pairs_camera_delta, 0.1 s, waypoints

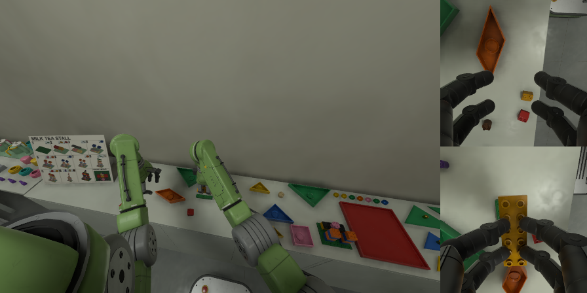R -62 198 712, 0 72 70, -17 69 -71, 9, tips 18 -11 147, 18 14 148, -18 14 148, -18 -12 147. L -319 177 674, 0 71 70, -18 69 -70, 42, tips 19 29 146, 18 -29 146, -18 -29 146, -18 29 147. Base. Camera 813, 0 -72 -70

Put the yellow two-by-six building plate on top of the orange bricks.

R: position x=+77 y=+20 z=-11 rotation rx=-0.4 ry=+0.0 rz=+0.3 grip=-9 thumb thumb_x=+1 thumb_y=+24 thumb_z=-14 index index_x=+0 index_y=-36 index_z=-22 middle middle_x=+0 middle_y=-37 middle_z=-23 ring ring_x=+0 ring_y=+35 ring_z=-22 | L: position x=+0 y=-1 z=+0 rotation rx=+0.0 ry=-0.1 rz=+0.1 grip=-1 thumb thumb_x=+0 thumb_y=+0 thumb_z=+0 index index_x=+0 index_y=+0 index_z=+0 middle middle_x=+0 middle_y=+0 middle_z=+0 ring ring_x=+0 ring_y=+0 ring_z=+0 | base forward=+0 left=+0 turn_left=+0.0
